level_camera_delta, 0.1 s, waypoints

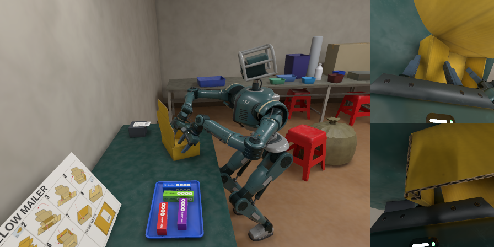R -115 642 1289, -52 83 -20, 35 0 -94, 9. L -41 603 1075, -56 82 16, -31 -38 87, 58. Base. Camera 672, -1 39 92, 100 4 0

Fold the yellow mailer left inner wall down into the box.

R499505500499501501491 L498515498479498496476 B500500500
